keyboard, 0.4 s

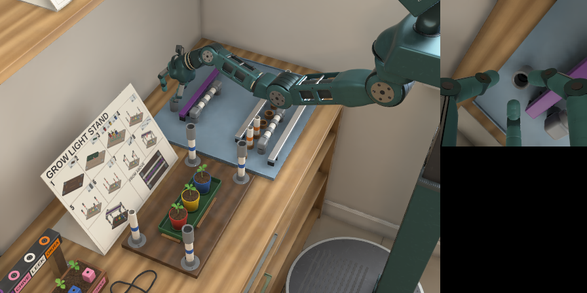R -167 1237 1487, -34 94 11, 89 35 -28, 41, tips 0 -29 153, 25 14 152, -25 15 153. Base. Camera 1327, 0 71 70, 100 0 0

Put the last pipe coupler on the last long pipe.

> d1 f26
